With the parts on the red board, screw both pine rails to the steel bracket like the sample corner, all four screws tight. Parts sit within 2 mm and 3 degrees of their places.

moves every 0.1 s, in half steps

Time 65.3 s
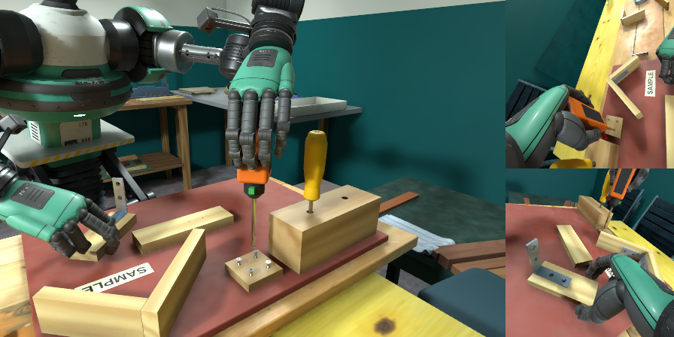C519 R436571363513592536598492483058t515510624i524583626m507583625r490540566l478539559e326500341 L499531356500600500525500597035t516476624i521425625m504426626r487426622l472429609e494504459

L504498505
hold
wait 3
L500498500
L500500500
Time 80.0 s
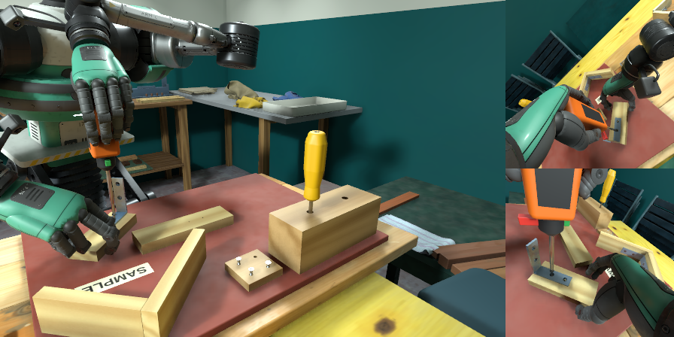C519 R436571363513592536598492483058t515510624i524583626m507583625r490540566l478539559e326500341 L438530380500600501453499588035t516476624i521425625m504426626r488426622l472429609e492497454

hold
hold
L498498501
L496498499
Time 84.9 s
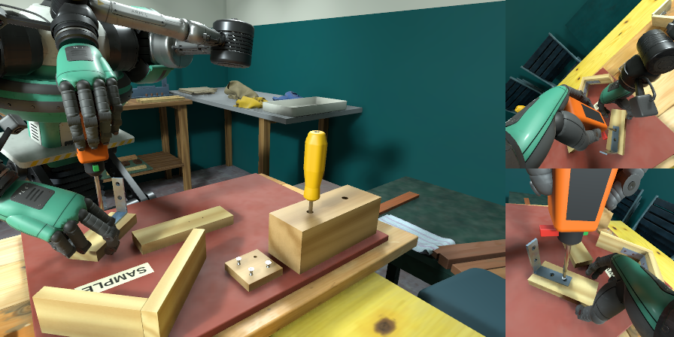C519 R436571363513592536598492483058t515510624i524583626m507583625r490540566l478539559e326500341 L435530373500600501453499588035t516476624i521425625m504426626r488426622l472429609e489496449

L502498499
L504498499
L504500499
L504500499
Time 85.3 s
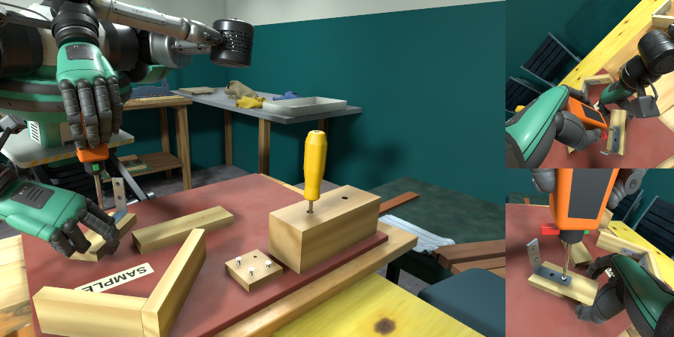C519 R436571363514592536598492483058t515510624i524583626m507583625r490540566l478539559e326500341 L436530373499600502453498588035t516476624i521425625m504426626r488426622l472429609e489496449

hold
hold
hold
hold
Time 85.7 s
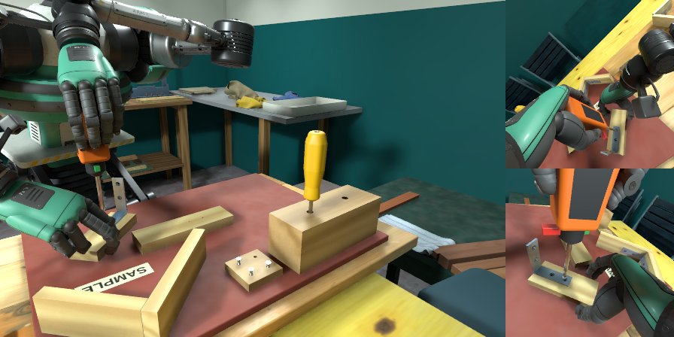C519 R436571363513592536598492483058t515510624i524583626m507583625r490540566l478539559e326500341 L436530373499600502453498588035t516476624i521425625m504426626r488426622l472429609e489496449

L500498500
hold
L502498499
hold
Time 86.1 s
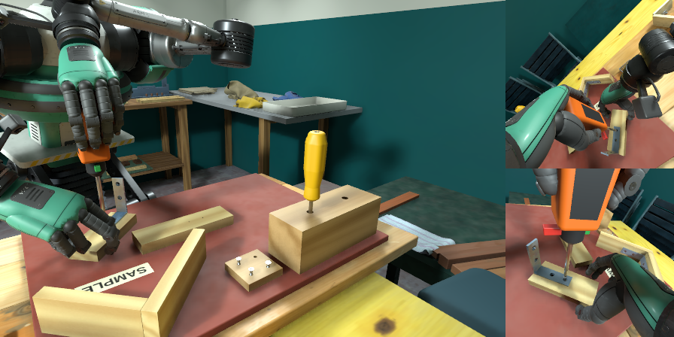C519 R436571363513592536598492483058t515510624i524583626m507583625r490540566l478539559e326500341 L436530373500600501453499588035t516476624i521425625m504426626r488426622l472429609e489496449

L501498497
hold
hold
hold
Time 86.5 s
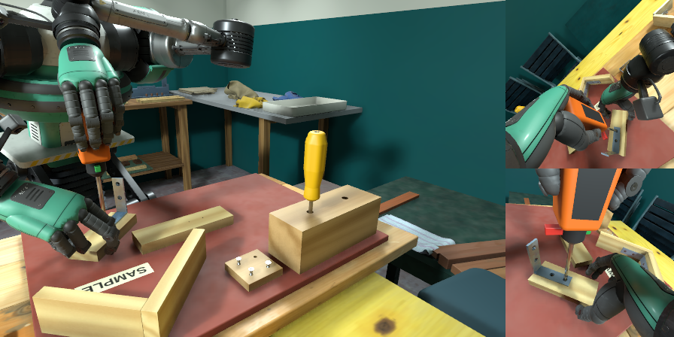C519 R436571363513592536598492483058t515510624i524583626m507583625r490540566l478539559e326500341 L436530373500600502453498588035t516476624i521425625m504426626r488426622l472429609e489496449

hold
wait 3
L498498501
hold
hold
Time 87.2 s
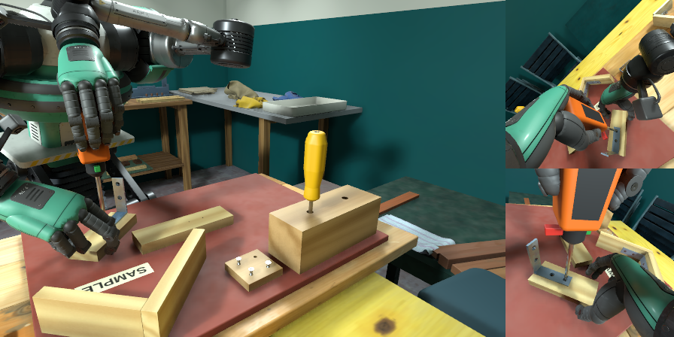C519 R436571363513592536598492483058t515510624i524583626m507583625r490540566l478539559e326500341 L436530373500600501453499588035t516476624i521425625m504426626r488426622l472429609e489496449

hold
hold
hold
hold
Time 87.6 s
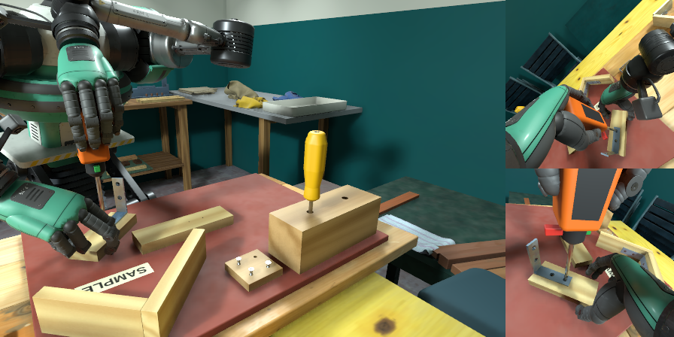C519 R436571363513592536598492483058t515510624i524583626m507583625r490540566l478539559e326500341 L436530373500600501453499588035t516476624i521425625m504426626r488426622l472429609e489496449

L499498503
hold
hold
hold
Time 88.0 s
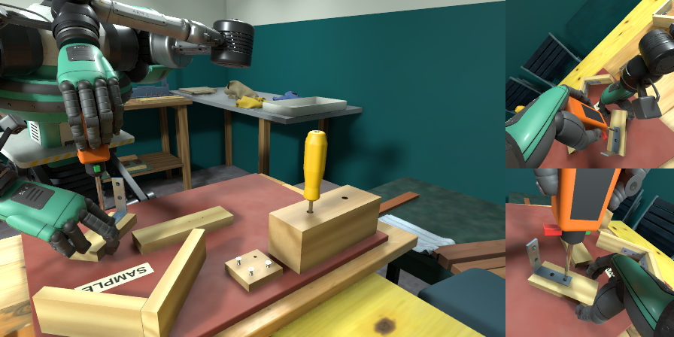C519 R436571363513592536598492483058t515510624i524583626m507583625r490540566l478539559e326500341 L436530373500600501453499588035t516476624i521425625m504426626r488426622l472429609e489496449

hold
hold
hold
L498496501
Lt501458481
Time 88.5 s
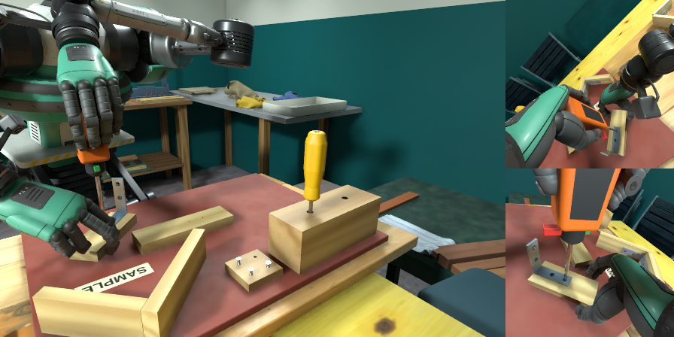C519 R436571363513592536598492483058t515510624i524583626m507583625r490540566l478539559e326500341 L436530373500600501453499588035t516476624i521425625m504426626r488426622l472429609e489496449

hold
hold
hold
hold
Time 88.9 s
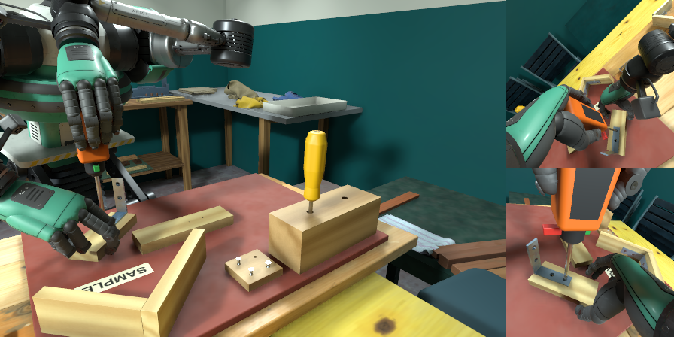C519 R436571363513592536598492483058t515510624i524583626m507583625r490540566l478539559e326500341 L436530373500600501453499588035t516476624i521425625m504426626r488426622l472429609e489496449

hold
hold
hold
hold
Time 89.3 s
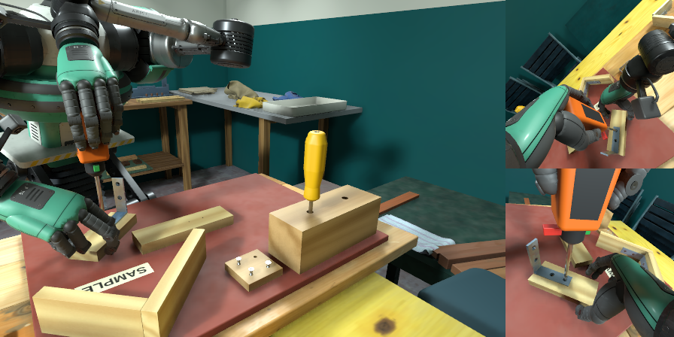C519 R436571363513592536598492483058t515510624i524583626m507583625r490540566l478539559e326500341 L436530373500600501453499588035t516476624i521425625m504426626r488426622l472429609e489496449

hold
hold
hold
hold
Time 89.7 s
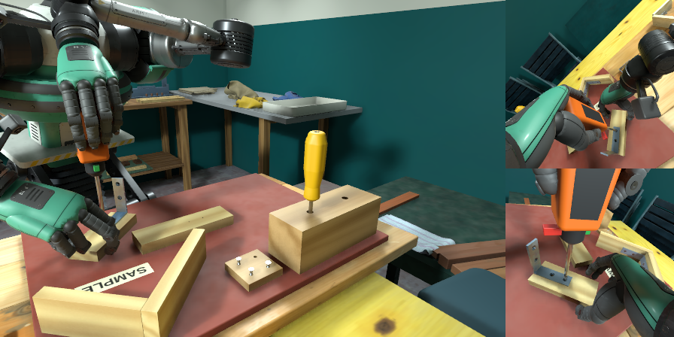C519 R436571363513592536598492483058t515510624i524583626m507583625r490540566l478539559e326500341 L436530373500600501453499588035t516476624i521425625m504426626r488426622l472429609e489496449

L503496501
hold
L500498500
hold
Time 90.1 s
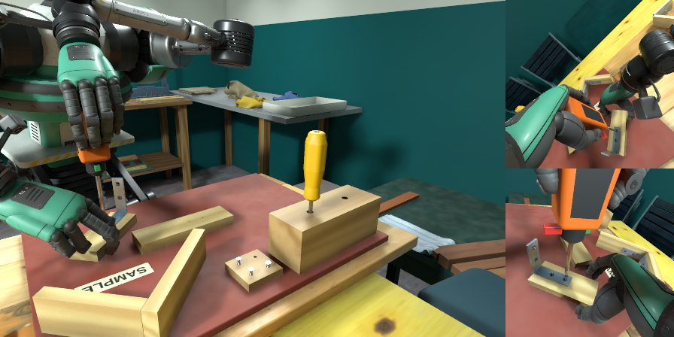C519 R436571363513592536598492483058t515510624i524583626m507583625r490540566l478539559e326500341 L436530373500600501453499588035t516476624i521425625m504426626r488426622l472429609e489496449

hold
hold
hold
L498496501
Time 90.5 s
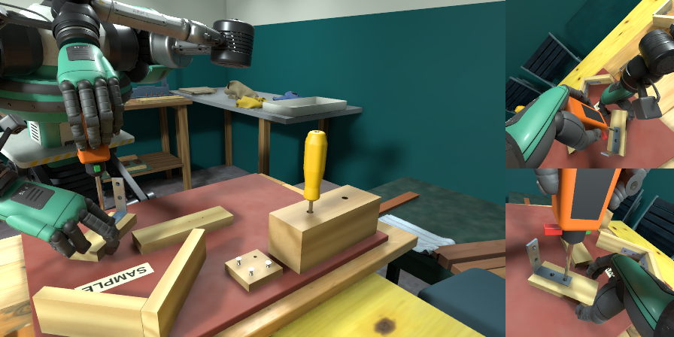C519 R436571363513592536598492483058t515510624i524583626m507583625r490540566l478539559e326500341 L436530373500600501453499588035t516476624i521425625m504426626r488426622l472429609e489496449

hold
hold
hold
hold
